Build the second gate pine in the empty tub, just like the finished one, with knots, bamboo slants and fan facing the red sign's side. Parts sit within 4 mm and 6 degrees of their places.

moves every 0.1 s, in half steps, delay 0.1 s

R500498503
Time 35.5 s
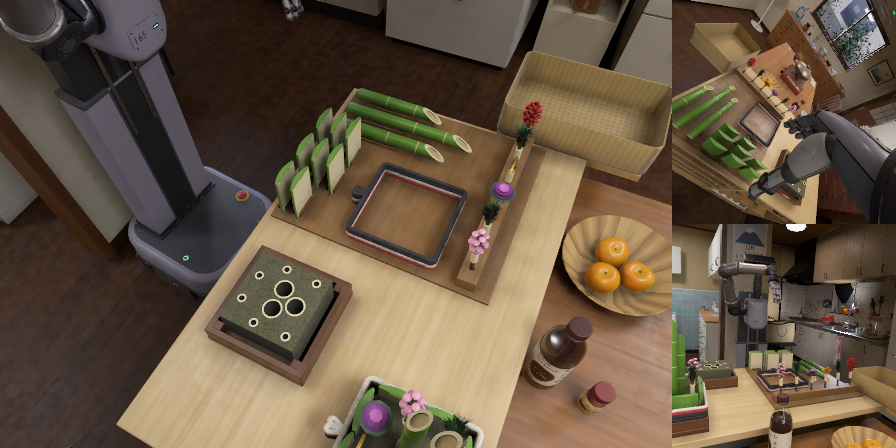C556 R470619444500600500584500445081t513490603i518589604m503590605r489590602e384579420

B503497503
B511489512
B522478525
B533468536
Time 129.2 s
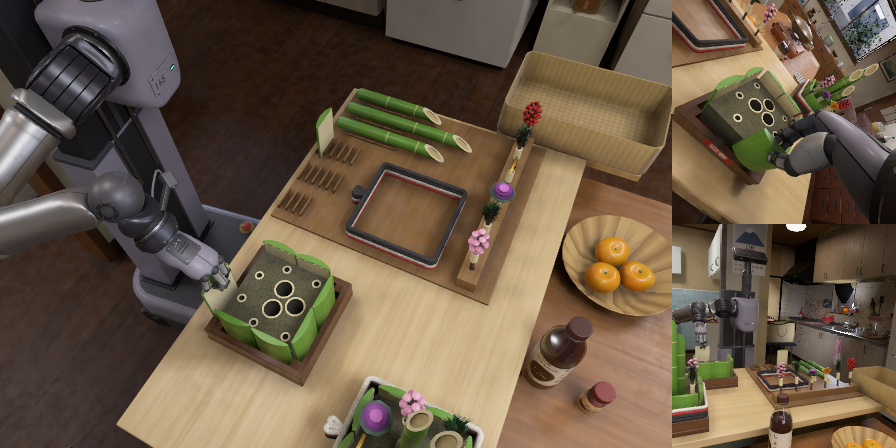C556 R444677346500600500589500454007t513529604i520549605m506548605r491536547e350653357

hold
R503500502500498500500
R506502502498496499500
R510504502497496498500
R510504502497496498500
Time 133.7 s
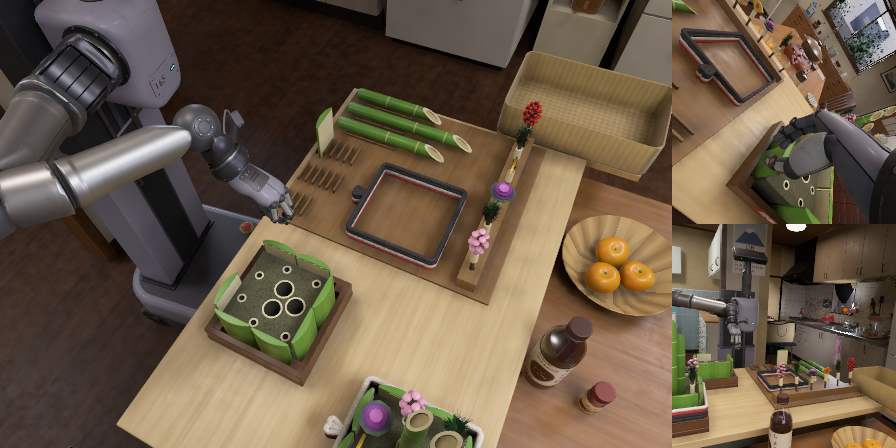C556 R468677380501600498590498456018t513524604i520555605m506555605r492534555e386622346

R544500650503502500500
R540500652e657446583
R537500653e649462595
R536500655e639474602
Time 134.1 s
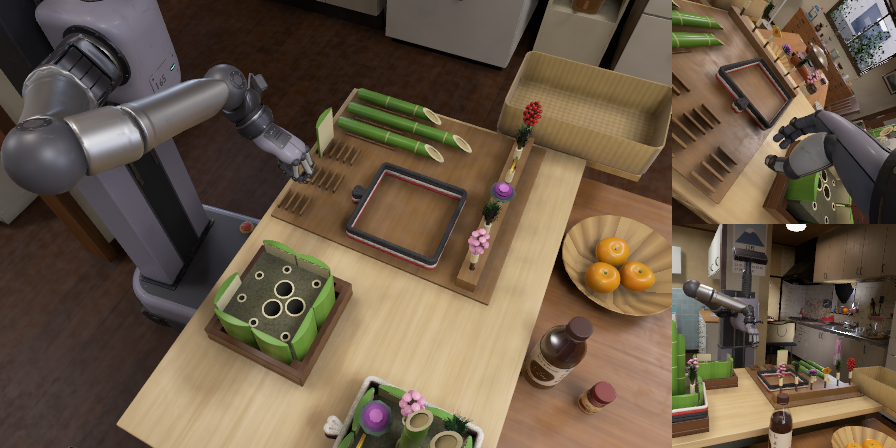C556 R475677402501600498589499455018t513524604i520555605m506555605r492534555e412609355

R536500655502500501500e627484611
R535500652
R533506648502502501500
R530512636
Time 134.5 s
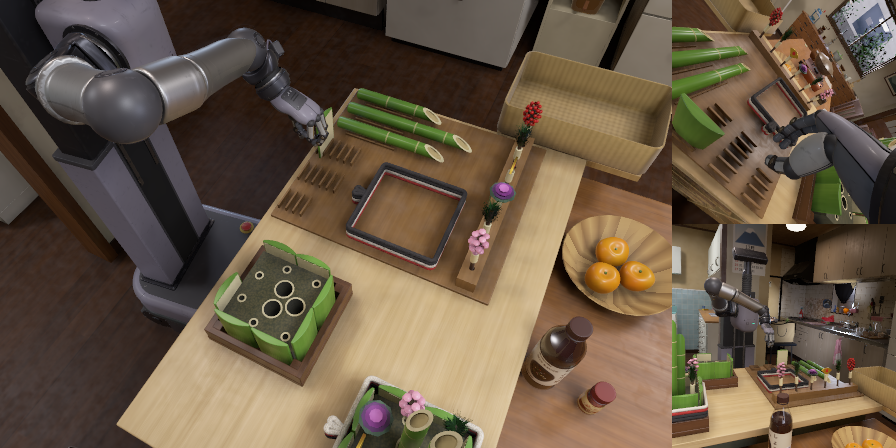C556 R481677425500600499589499455018t513524604i520555605m506555605r492534555e433606371

R523526607
R516534572
R507532539
R503520517
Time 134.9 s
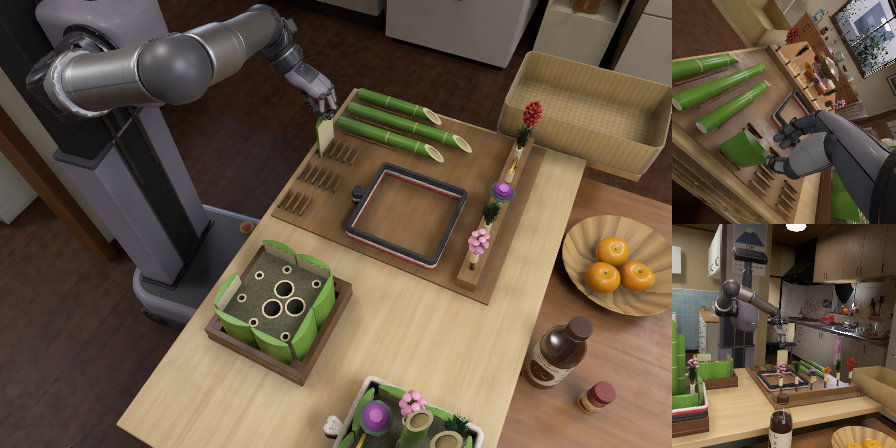C556 R485680443500600499589500454018t513524604i520555605m506555605r492534555e444607388

hold
hold
hold
hold
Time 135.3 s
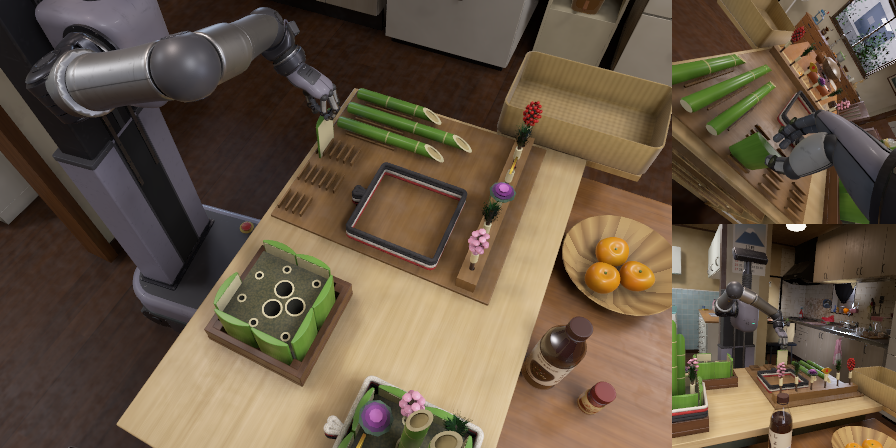C556 R486683445500600499589500454018t513524604i520555605m506555605r492534555e446608390

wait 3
R501506498
R502514497502502501500
R502520497
R501522498
R499516502
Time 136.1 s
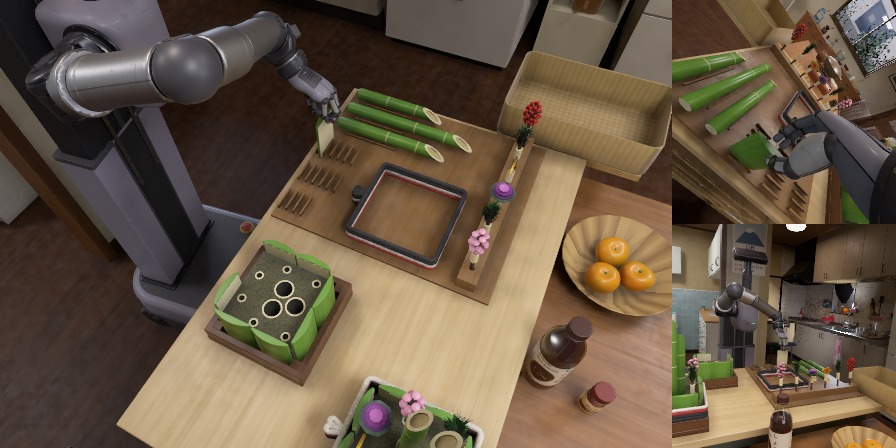C556 R486685445499600500588501453018t513524604i520555605m506555605r492534555e446609390

R499510502
hold
Rt500503500i500497500m500496500
Rt500504500i500496500m500495500
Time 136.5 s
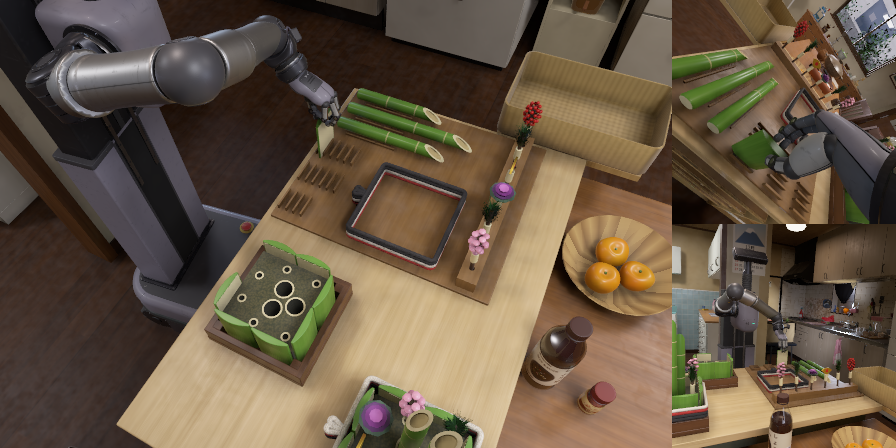C556 R486687445499600500588501453018t513524604i520555605m506555605r492534555e447610390

hold
Rt500504500i500496500m500496500
Rt500501500i500500501m500499500
Rt500505499i499498500m499497499
